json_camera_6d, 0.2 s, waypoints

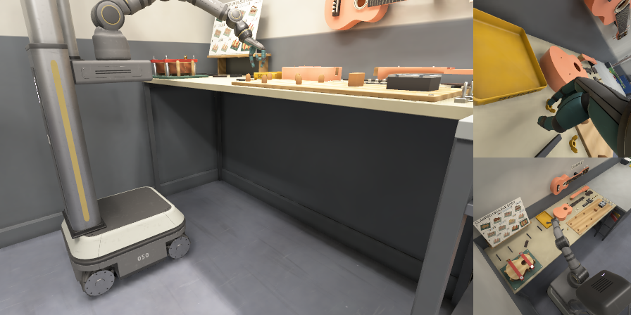R 93 -411 1229, 0 95 32, 93 11 -35, 15, tips 13 20 104, 13 58 105, 5 37 63. Base. Camera 877, -1 -95 -32
{"arm": {"position": [0.093, -0.411, 1.229], "rotation": [0.364, -0.302, 0.881, 0.931, 0.115, -0.346], "gripper": 0.015, "thumb": [0.013, 0.020, 0.104], "index": [0.013, 0.058, 0.105], "middle": [0.005, 0.037, 0.063]}, "base": [0.000, 0.000, 0.000]}

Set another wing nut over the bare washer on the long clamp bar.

{"arm": {"position": [0.130, -0.391, 1.194], "rotation": [0.460, -0.284, 0.841, 0.888, 0.139, -0.438], "gripper": 0.015, "thumb": [0.012, 0.020, 0.104], "index": [0.013, 0.059, 0.105], "middle": [0.005, 0.037, 0.063]}, "base": [0.000, 0.000, 0.000]}
